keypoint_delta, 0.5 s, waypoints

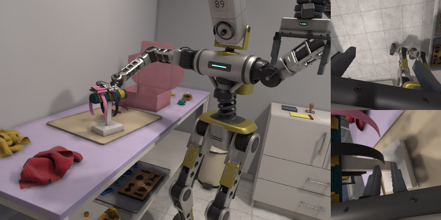R -255 398 1247, -8 57 -82, -59 64 50, 19. L 356 57 701, 0 100 0, -74 0 67, 110. Base. Camera 498, 3 29 96, 100 -9 0

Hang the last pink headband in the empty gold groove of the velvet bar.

R545468628452536529481535549 L500500500 B500500500
